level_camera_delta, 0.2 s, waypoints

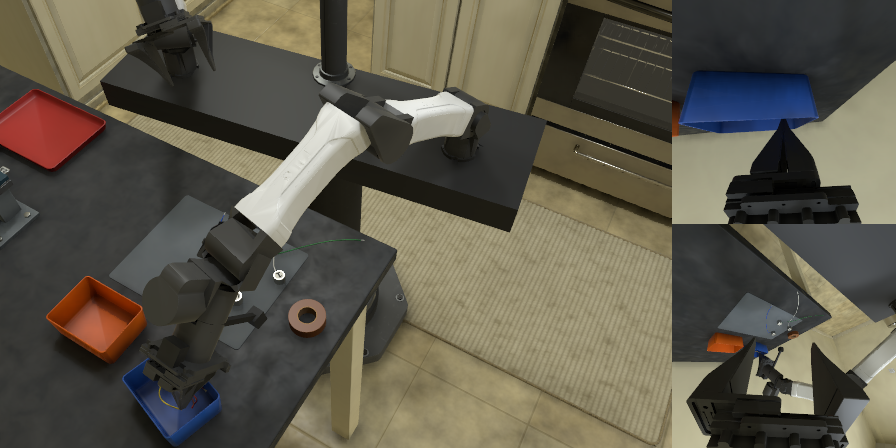R -250 671 849, 32 78 -54, 95 -26 20, 75. L -212 827 330, -41 68 -61, 83 -1 -56, 0. Camera 876, 0 79 61, 100 0 0

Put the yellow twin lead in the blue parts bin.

R500500500 L501503501501500499500
